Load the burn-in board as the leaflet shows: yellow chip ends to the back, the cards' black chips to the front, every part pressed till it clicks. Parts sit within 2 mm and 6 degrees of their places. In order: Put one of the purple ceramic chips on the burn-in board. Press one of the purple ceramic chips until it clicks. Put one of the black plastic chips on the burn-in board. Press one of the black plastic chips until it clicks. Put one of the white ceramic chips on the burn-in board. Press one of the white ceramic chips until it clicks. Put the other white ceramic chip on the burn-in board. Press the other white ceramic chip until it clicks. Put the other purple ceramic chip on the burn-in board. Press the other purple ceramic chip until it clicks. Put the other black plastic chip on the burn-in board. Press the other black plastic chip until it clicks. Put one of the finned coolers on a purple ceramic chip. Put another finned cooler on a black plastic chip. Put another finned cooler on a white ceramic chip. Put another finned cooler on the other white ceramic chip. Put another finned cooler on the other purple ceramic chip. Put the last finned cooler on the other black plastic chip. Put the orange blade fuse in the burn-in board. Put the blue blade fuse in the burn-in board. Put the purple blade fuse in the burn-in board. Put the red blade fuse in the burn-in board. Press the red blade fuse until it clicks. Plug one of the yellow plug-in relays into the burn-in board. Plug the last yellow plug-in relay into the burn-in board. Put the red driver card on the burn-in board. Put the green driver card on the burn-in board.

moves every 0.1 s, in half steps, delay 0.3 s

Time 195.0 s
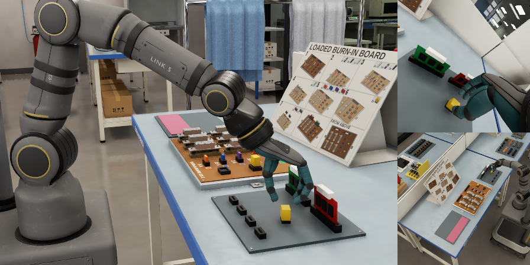C516 R536585442500600500599500488025t513520604i518558605m503558605e440506462

R502530500
R500528498
R500518500
hold
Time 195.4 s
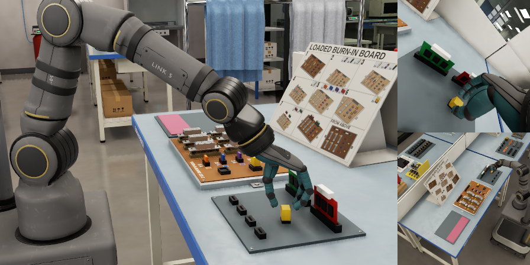C516 R536588442500600500600500494025t513520604i518558605m503558605e442506461

hold
Rt500502500i500498500m500497500
Rt500505500i500495500m500495500
Rm500495500
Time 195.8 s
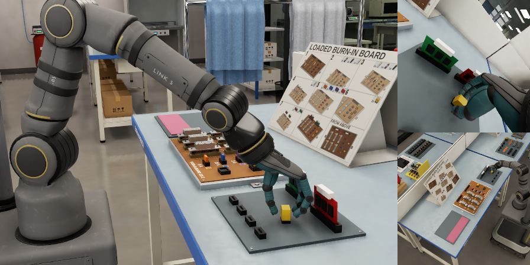C516 R536591442500600500600500494025t513520604i518558605m503558605e443507460

Rt500504500i500495500m500495500
Rt500504500i500495500m500495500
Rt500504500i500495500m500494500
Rt500501500i500499500m500499500
Rt500507498i499497499m500498499
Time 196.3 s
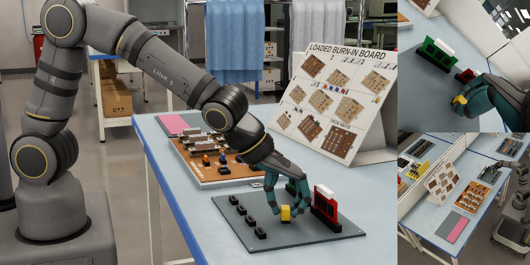C516 R536591442500600500600500494015t513525604i518553605m503553605e443507460

Rt501513495i499493497m500497497
Rt501517494i499490496m500495497
R500496500t501515495
R498478508500498500500t501515495i500489496m501494498
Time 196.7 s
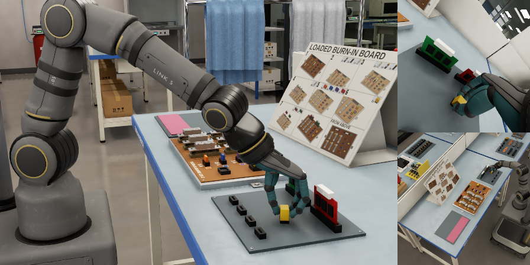C516 R536591442500600500600500494013t513525605i518551606m503551606e443507460

R492456522500496500500
R479444554500490500500
R464446587500486500500
R452460613500482500500
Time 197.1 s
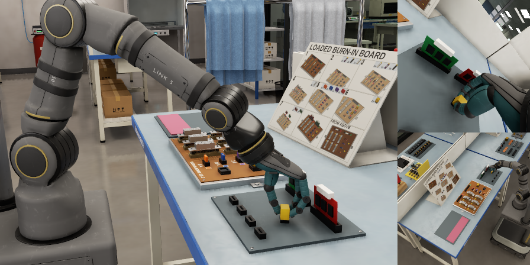C516 R535590442500600500600500494011t513527604i517551605m503551605e443507461

R447476627500480500500
R445488633500480500500
R443496635500480502500
R443498635500480502500
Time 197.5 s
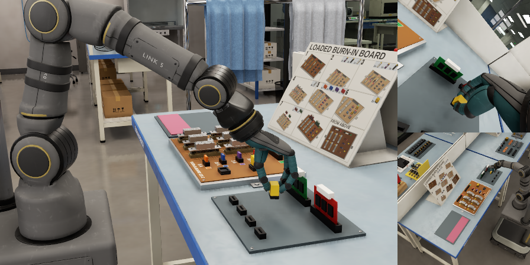C516 R531582453500600500600500501011t513527604i518550605m504551605e434504463

R445500635500478502500
R445504633502480500500
R449510625502480500500
R456516603502486500500
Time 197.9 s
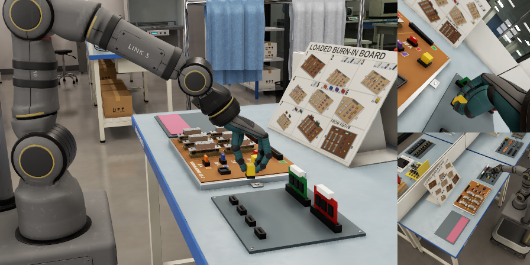C516 R522581474500600500599500512011t513527604i518550605m504550605e424503465

R470520575500490500500
R481518544500494502500
hold
hold
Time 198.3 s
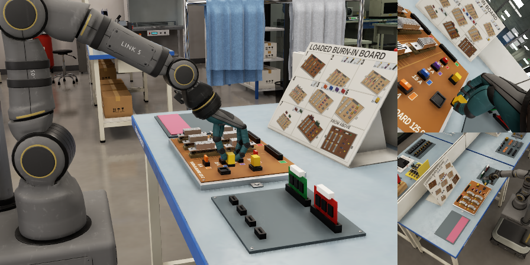C516 R513582494500600500598500522011t513527604i518550605m504551605e420503466

hold
hold
hold
hold
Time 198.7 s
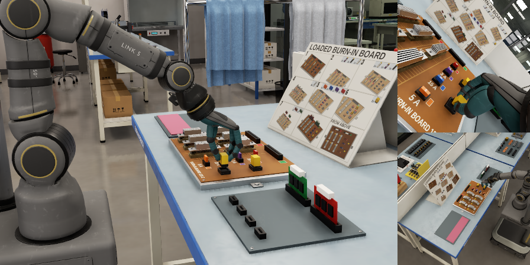C516 R511584500500600500597500525011t513527604i518550605m504551605e420503467

hold
R504500498
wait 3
Rt502516495m500493497
hold
